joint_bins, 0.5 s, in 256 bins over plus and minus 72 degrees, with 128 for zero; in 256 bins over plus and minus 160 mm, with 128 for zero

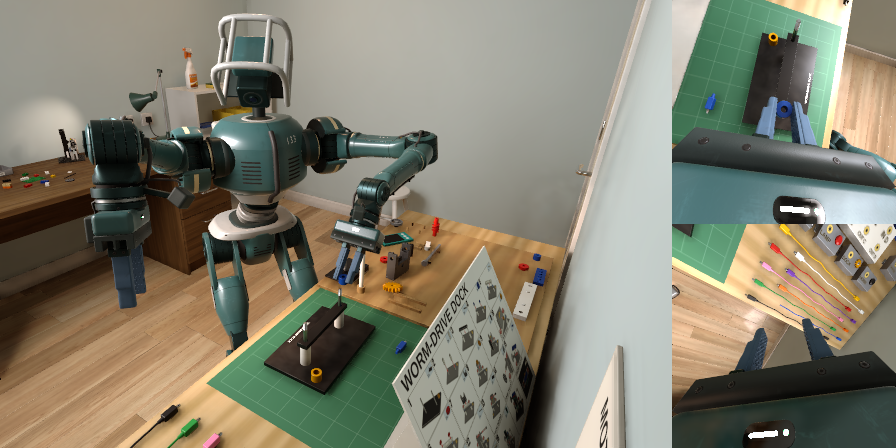R joints 118 33 -118 39 -71 87 -73, 638 -405 294, 26 -7 -96, 93 -25 27, 50. L joints 99 33 -102 99 -89 44 8, 529 11 140, 32 -53 -79, -86 -52 0, 20. Torso joints 333. Base. Camera 1201 -393 637, -79 45 -42, 48 88 3

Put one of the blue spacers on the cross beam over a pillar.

128 128 128 127 128 128 128 116 125 124 127 123 126 126 127 0 128 128 128 128
